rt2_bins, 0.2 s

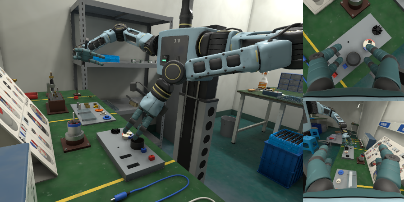R 448 -239 288, 2 100 -7, 98 -1 20, 112, tips 19 -66 131, 19 66 131, -19 66 131, -19 -66 131. L 428 208 88, 40 -34 -85, -65 -76 0, 54, tips 19 35 131, 19 -35 131, -19 -35 131, -19 35 131. Base. Camera 680 663 323, -55 -79 -26, -83 55 6

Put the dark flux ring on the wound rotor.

0 128 128 128 128 128 128 0 128 128 128 128 128 128 128 128 128 128 128 128 128 128 128 128 128 128 132 128 128 128 128 128 128 128 128 128 128 128 128 128 128 128
